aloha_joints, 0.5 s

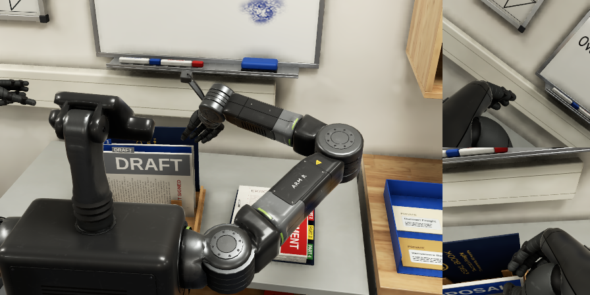R joints 112 43 -94 106 74 -61 107, 539 -76 1143, 13 62 -78, 93 -35 -12, 15, tips 15 32 124, 21 62 125, 4 62 125, -13 63 122, -27 65 110. L joints 46 46 11 107 65 -77 75, 528 341 1251, 50 -81 -30, -85 -52 -1, 96, tips 15 12 123, 21 -106 124, 4 -106 125, -13 -107 122, -28 -104 102. Torso joints 301. Base. Camera -687 -277 1823, 86 8 -50, 9 -100 -1
[0.799, 0.795, 0.191, 1.874, 1.141, -1.345, 1.301, 1.00, 0.015, 0.012, 0.123, 0.021, -0.106, 0.124, 0.004, -0.106, 0.125, -0.013, -0.107, 0.122, -0.028, -0.104, 0.102, 1.954, 0.749, -1.642, 1.853, 1.300, -1.064, 1.861, 0.16, 0.015, 0.032, 0.124, 0.021, 0.062, 0.125, 0.004, 0.062, 0.125, -0.013, 0.063, 0.122, -0.027, 0.065, 0.110, 0.301, 0.000, 0.000, 0.000]

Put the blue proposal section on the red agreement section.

[0.793, 0.793, 0.194, 1.876, 1.141, -1.342, 1.299, 1.00, 0.015, 0.012, 0.123, 0.021, -0.106, 0.124, 0.004, -0.106, 0.125, -0.013, -0.107, 0.122, -0.028, -0.104, 0.102, 1.934, 0.535, -1.659, 1.772, 1.156, -0.954, 1.711, 0.16, 0.015, 0.032, 0.124, 0.021, 0.062, 0.125, 0.004, 0.062, 0.125, -0.013, 0.062, 0.121, -0.027, 0.065, 0.110, 0.302, 0.000, 0.000, 0.000]
